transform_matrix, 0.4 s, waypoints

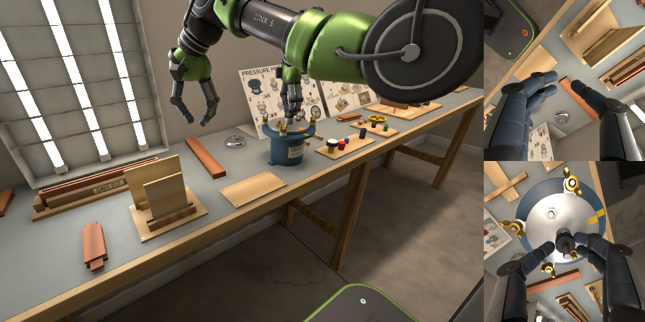R 501 -2 183, -8 3 -100, -93 36 8, 29, tips 0 -23 144, 12 21 145, -12 25 148. L 463 334 242, 0 0 -100, 75 67 0, 19, tips 0 18 145, 12 -18 147, -12 -17 147. Base. Camera -44 535 428, 73 -46 -50, -55 -83 -4
right matrix: -0.361 -0.929 -0.077 0.501 -0.932 0.360 0.029 -0.002 0.001 0.082 -0.997 0.183; gripper: 0.029; thumb: 0.000 -0.023 0.144; index: 0.012 0.021 0.145; middle: -0.012 0.025 0.148
left matrix: -0.666 0.746 -0.001 0.463 0.746 0.666 0.002 0.334 0.002 0.000 -1.000 0.242; gripper: 0.019; thumb: 0.000 0.018 0.145; index: 0.012 -0.018 0.147; middle: -0.012 -0.017 0.147
base: 0.000 0.000 0.000

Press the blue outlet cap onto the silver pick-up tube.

right matrix: -0.365 -0.928 -0.077 0.498 -0.931 0.364 0.030 -0.017 0.001 0.082 -0.997 0.234; gripper: 0.025; thumb: 0.000 -0.022 0.145; index: 0.012 0.021 0.146; middle: -0.012 0.020 0.146
left matrix: -0.666 0.746 -0.002 0.463 0.746 0.666 0.003 0.334 0.003 0.001 -1.000 0.242
